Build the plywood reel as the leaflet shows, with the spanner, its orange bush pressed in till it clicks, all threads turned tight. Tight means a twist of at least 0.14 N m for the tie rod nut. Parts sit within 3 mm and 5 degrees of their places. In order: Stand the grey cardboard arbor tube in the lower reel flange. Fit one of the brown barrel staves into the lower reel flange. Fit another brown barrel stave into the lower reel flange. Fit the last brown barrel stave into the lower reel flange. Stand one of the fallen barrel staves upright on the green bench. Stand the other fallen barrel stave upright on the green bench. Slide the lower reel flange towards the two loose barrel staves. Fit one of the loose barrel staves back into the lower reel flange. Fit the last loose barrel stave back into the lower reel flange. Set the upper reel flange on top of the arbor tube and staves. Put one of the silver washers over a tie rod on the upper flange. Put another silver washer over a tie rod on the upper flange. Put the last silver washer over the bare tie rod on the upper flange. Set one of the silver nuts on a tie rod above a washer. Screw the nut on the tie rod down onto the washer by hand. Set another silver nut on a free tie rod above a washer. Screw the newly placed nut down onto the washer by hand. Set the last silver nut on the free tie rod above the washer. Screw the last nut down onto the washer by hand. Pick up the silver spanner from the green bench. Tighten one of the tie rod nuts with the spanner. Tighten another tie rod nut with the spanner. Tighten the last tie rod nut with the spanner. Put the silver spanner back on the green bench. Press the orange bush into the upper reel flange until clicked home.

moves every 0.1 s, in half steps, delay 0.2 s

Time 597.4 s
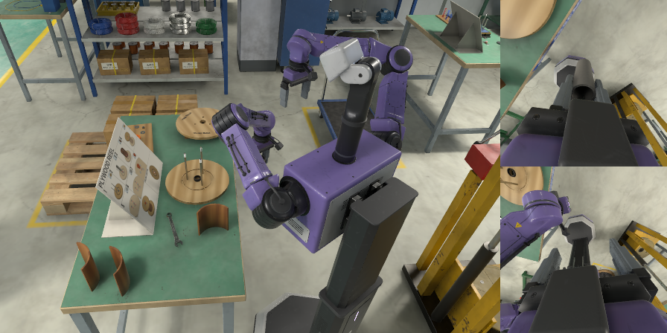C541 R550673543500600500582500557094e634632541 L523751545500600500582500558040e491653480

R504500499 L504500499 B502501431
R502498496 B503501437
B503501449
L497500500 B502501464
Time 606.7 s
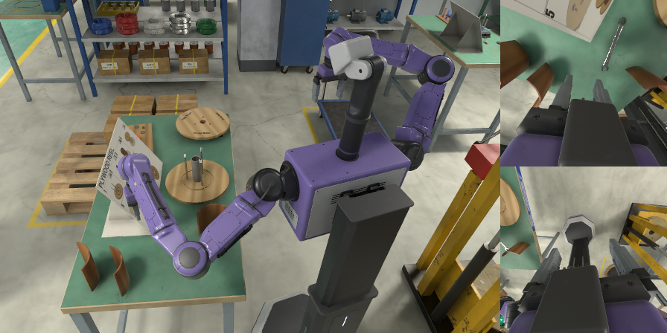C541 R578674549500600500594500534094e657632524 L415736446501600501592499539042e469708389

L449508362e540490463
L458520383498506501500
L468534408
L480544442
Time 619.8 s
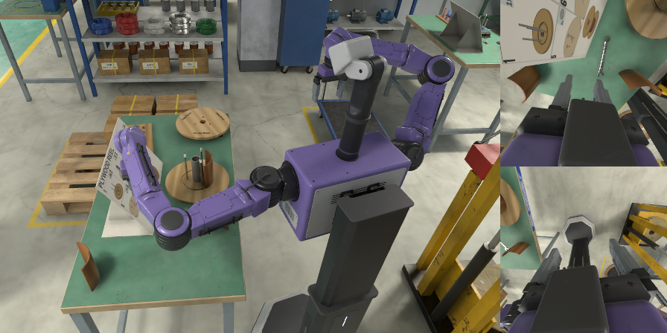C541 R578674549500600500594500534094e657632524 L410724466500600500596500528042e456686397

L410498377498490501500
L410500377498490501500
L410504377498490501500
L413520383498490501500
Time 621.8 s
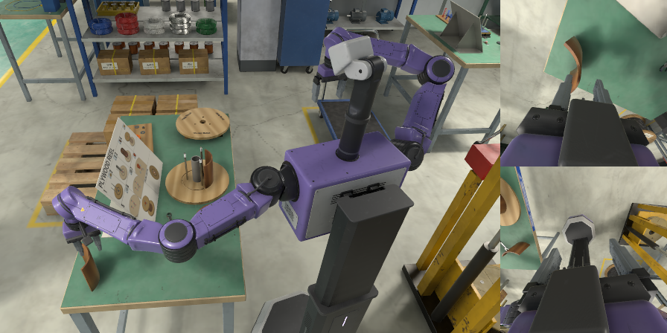C541 R578674549500600500594500534094e657632524 L380744424500600500591500541042e458692395

L482512504500492500500
L481528502
L488542502
L494554499
L499556498
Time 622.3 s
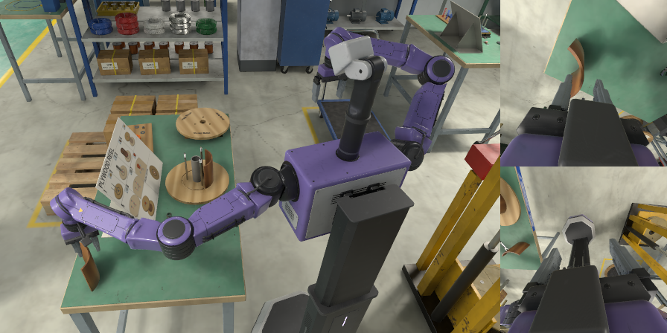C541 R578674549500600500594500534094e657632524 L377749425500600500590500544042e457692397

L500548497
L500538500
L500524500
hold
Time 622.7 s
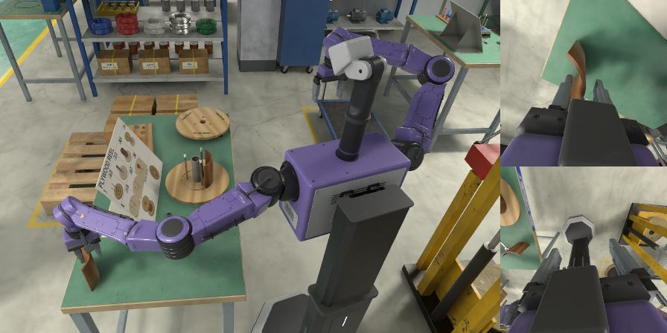C541 R578674549500600500594500534094e657632524 L377756424500600500590500544042e456693398

hold
hold
hold
L500500500500500500493
hold
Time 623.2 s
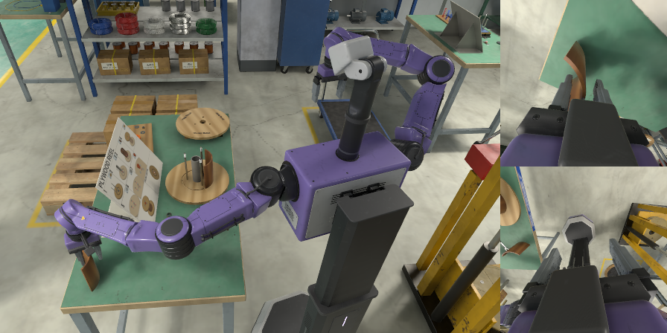C541 R578674549500600500594500534094e657632524 L377758424500600500590500544042e456693398

L500500500500500500493
hold
L500498500500500500493
hold
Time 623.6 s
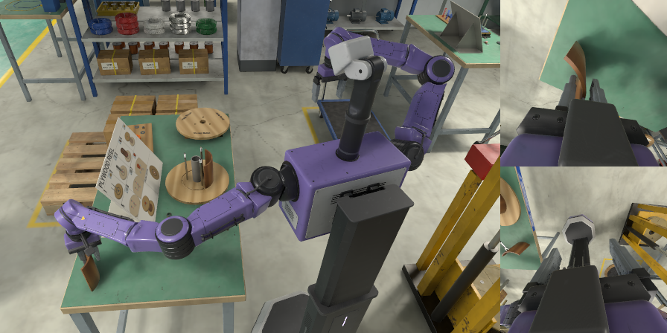C541 R578674549500600500594500534094e657632524 L377758424500600500590500544029e456693398

L500498500500500500493
hold
L501500502500500500494
hold
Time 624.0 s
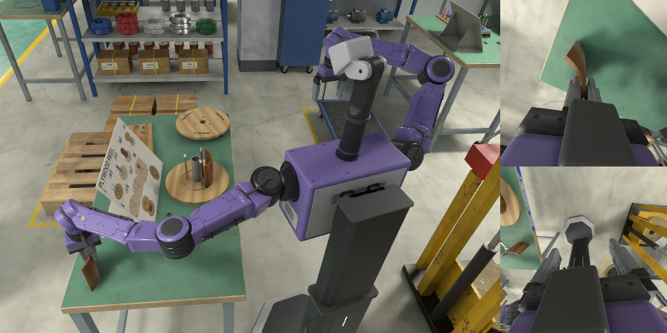C541 R578674549500600500594500534094e657632524 L377757424500600500590500544015e456693398

L503500500500500500497
L502500499
L500500500500500500497
hold
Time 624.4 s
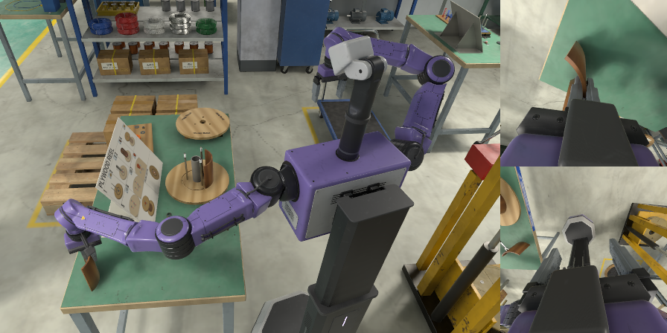C541 R578674549500600500594500534094e657632524 L377757424500600500590500544009e456693398

L500500500500500500497
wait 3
L503478500500502500500
L507452502500508500500
L519420508500520500500
L540402515500534500500
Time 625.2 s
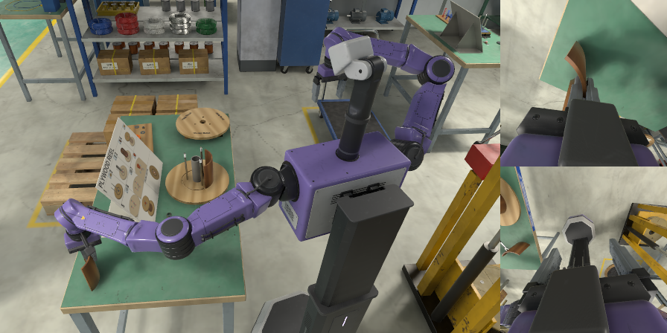C541 R578674549500600500594500534094e657632524 L377755425500600500590500543009e457693397

L570408527500548500500
L597426536500558500500e546510446
L619452544500562500500e555516441
L631470549500564500500e556520445
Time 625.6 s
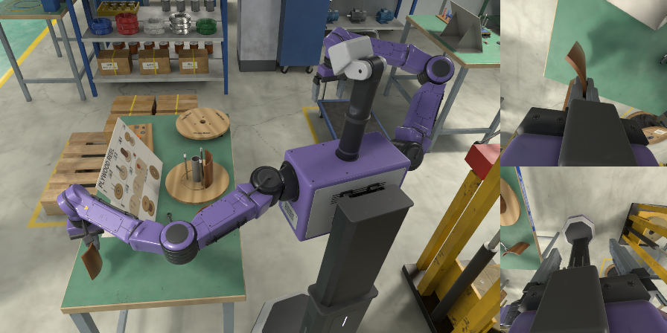C541 R578674549500600500594500534094e657632524 L388740429499600500598500518009e461692391

L638482552499566498500
L639488556499570498500
L636492563499576498500
L631492575500580497500
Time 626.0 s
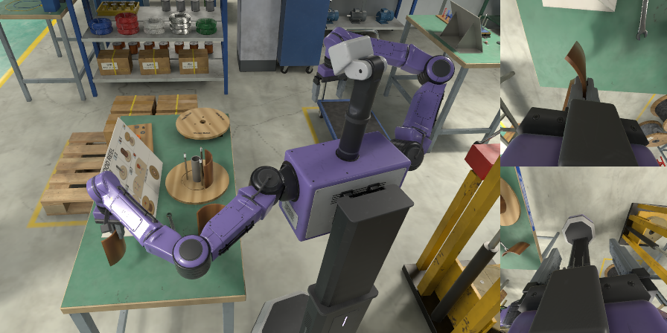C541 R578674549500600500594500534094e657632524 L409737437499600500598501483009e470695383

L621492588500586497500e503508500
L608492601500592497500e482508516
L591492614500594497500e459506535
L576490626500596497500
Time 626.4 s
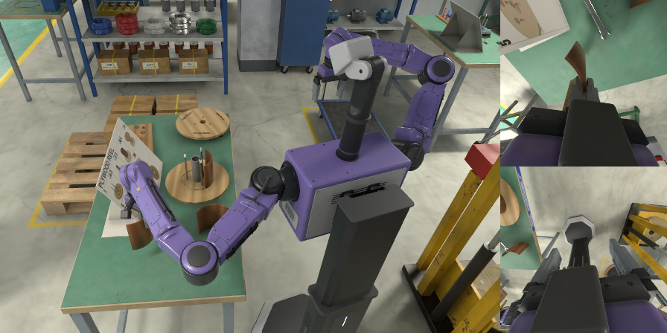C541 R578674548500600500594500534094e657632524 L425736449499600500584501446009e473696381

L556490635500592497500
L539490643499588498500
L521492646500582500500
L511490649500578500500
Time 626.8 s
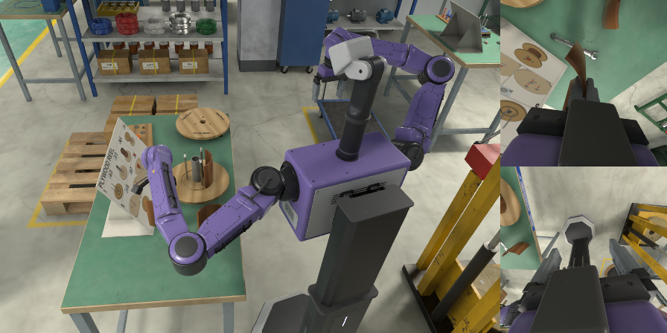C541 R578674549500600500594500534094e657632524 L435735469500600500547500412009e462695391

L503490648502574499500
L498492649502570499500
L499500646503568500500
L503512643503566500500
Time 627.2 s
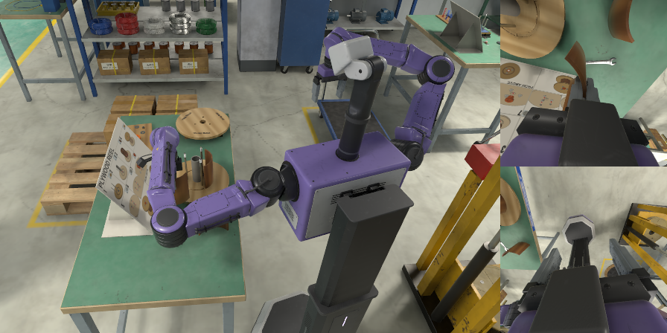C541 R578674549500600500594500534094e657632524 L436734492501600499508499400009e449688410

L511540629503562500500
L520566612503558500500
L529576597504550502500
L535570587504540502500
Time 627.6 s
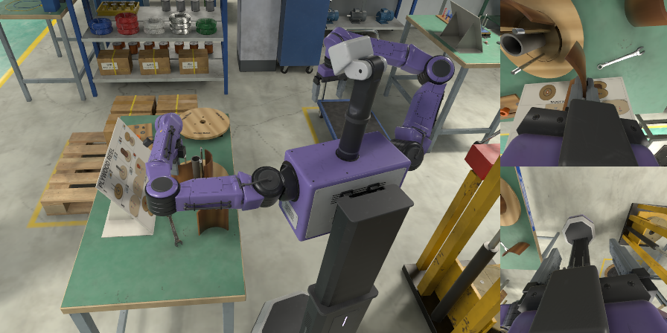C541 R578674549500600500594500534094e657632524 L437740514501600499471499404009e444681430

L533554571503528500500
L527538553501518502500
L516522533
hold
